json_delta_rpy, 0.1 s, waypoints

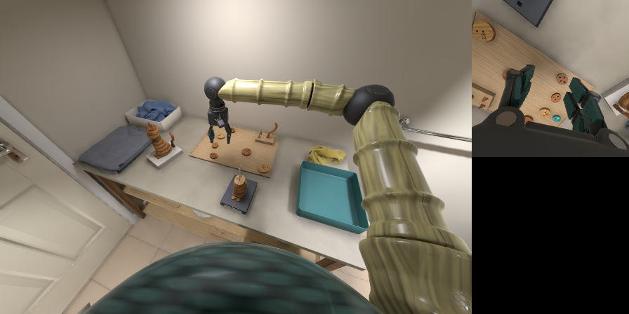R 707 120 175, -1 0 -100, -1 100 0, 66. Base. Head 4 46. Camera 130 5 656, 69 5 -72, 7 -100 0

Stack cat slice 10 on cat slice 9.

{"arm": {"position": {"x": 40.9, "y": 20.9, "z": -26.2}, "rotation": {"roll": 0.1, "pitch": -0.5, "yaw": -7.0}}, "head": {"pan": -0.4, "tilt": -0.2}}
